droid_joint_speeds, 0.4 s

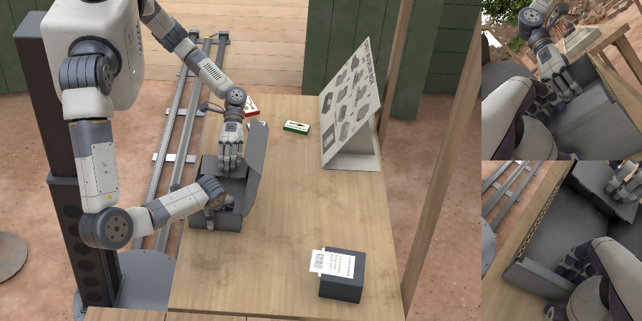R joints 9 39 -52 103 52 -53 -42, 328 -123 821, -2 -12 -99, 14 98 -12, 40, tips 15 19 124, 21 75 125, 4 74 125, -12 75 122, -28 77 109. L joints 12 41 -52 90 115 -48 -99, 345 77 868, -2 -49 -87, 3 87 -49, 59, tips 15 -9 124, 21 -82 125, 4 -84 125, -13 -80 121, -28 -81 109. Torso joints 880. Base. Camera 485 -1335 2134, -5 75 -66, 100 6 0

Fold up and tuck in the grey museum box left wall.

[0.00, 0.00, 0.00, 0.00, 0.00, 0.00, 0.00, 0.50, 0.000, 0.000, 0.000, -0.003, 0.001, 0.000, 0.000, 0.000, 0.000, 0.000, 0.000, 0.000, 0.000, 0.000, 0.000, 0.00, -0.01, -0.01, -0.05, -0.03, 0.00, -0.01, 0.63, -0.001, -0.009, 0.000, 0.000, 0.011, 0.000, 0.000, 0.009, 0.000, 0.000, 0.011, 0.000, 0.000, 0.008, 0.000, 0.000, 0.000, 0.000, 0.000]
